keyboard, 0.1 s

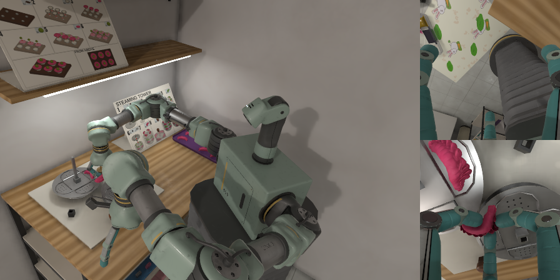R -359 821 872, 0 100 1, 100 0 5, 18, tips 0 -20 132, 14 8 133, -14 8 132. L -130 616 432, 0 100 0, -44 0 90, 142, tips 0 82 147, 71 -41 147, -71 -41 147. Base. Camera 1721, 7 55 83, 99 -13 0

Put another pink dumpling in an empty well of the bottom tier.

R> a12 f3 s10 e3 x1
